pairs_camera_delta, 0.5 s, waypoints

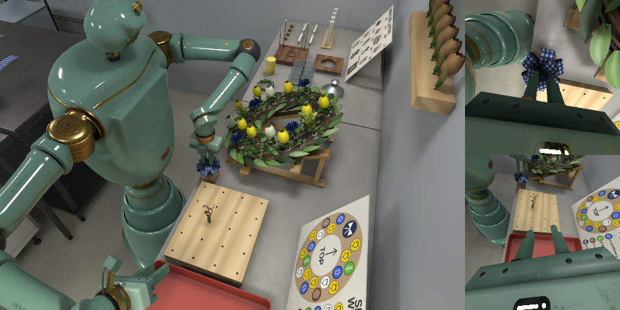R -175 267 726, 41 -16 90, 89 -12 -43, 34. L -93 19 1183, 1 67 74, 94 25 -23, 18. Base. Camera 971, -1 -67 -75

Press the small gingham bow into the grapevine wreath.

R: position x=+1 y=+0 z=+0 rotation rx=+0.1 ry=+0.0 rz=+0.1 | L: position x=+1 y=-12 z=-14 rotation rx=-0.1 ry=-0.1 rz=+0.0 grip=-5 | base forward=+0 left=+0 turn_left=+0.0
